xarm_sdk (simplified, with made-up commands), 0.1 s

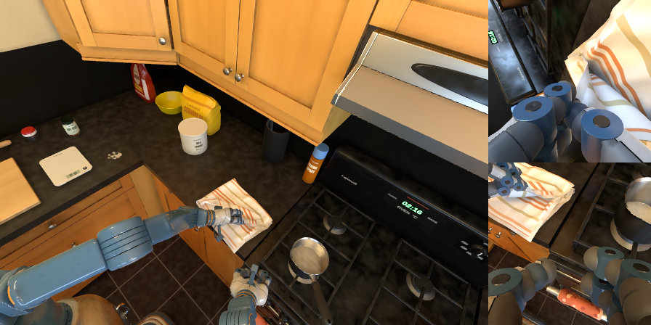R 530 -204 1072, 69 29 -67, 39 -92 0, 24, tips 0 -24 115, 15 23 118, -15 22 117. L 675 -5 1006, 77 -48 -42, -22 43 -88, 0, tips 0 1 114, 18 -3 117, -19 -4 118. Camera 296 -293 1870, 53 41 -74, 67 -74 8
right.set_servo_cartesian([529.7, -203.7, 1072.2, 179.8, -48.0, 22.8])
right.set_gripper_position(178)
right.move_thumb(0.0, -24.1, 115.5)
right.move_index(15.3, 22.6, 117.5)
right.move_middle(-15.2, 22.4, 117.3)
left.set_servo_cartesian([675.2, -5.3, 1006.5, -115.7, 12.9, -128.0])
left.set_gripper_position(0)
left.move_thumb(0.0, 1.4, 114.5)
left.move_index(17.6, -3.2, 117.3)
left.move_middle(-19.0, -4.5, 117.9)

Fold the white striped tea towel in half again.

right.set_servo_cartesian([529.8, -203.6, 1072.2, 179.8, -48.0, 22.8])
right.set_gripper_position(181)
right.move_thumb(0.0, -25.0, 116.0)
right.move_index(15.3, 22.2, 117.6)
right.move_middle(-15.3, 23.0, 117.4)
left.set_servo_cartesian([666.0, -11.5, 1000.0, -116.0, 20.1, -133.1])
left.move_thumb(0.0, -5.5, 109.7)
left.move_index(15.0, 2.9, 114.3)
left.move_middle(-15.6, 1.8, 114.8)
